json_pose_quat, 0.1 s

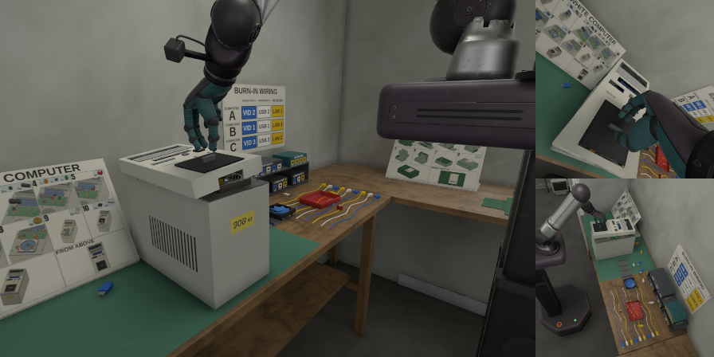R 455 243 335, 0 -12 -99, 100 -5 1, 25, tips 15 27 124, 24 67 125, 6 67 125, -10 40 66, -21 39 59. Base. Camera -26 614 422, 63 -73 -26, -76 -65 0
{"arm": {"position": [0.455, 0.243, 0.335], "rotation": [0.044, 0.723, 0.688, -0.041], "gripper": 0.025, "thumb": [0.015, 0.027, 0.124], "index": [0.024, 0.067, 0.125], "middle": [0.006, 0.067, 0.125], "ring": [-0.010, 0.040, 0.066], "little": [-0.021, 0.039, 0.059]}, "base": [0.000, 0.000, 0.000]}

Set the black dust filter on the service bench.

{"arm": {"position": [0.453, 0.240, 0.319], "rotation": [0.047, 0.723, 0.688, -0.038], "ring": [-0.010, 0.040, 0.065]}}
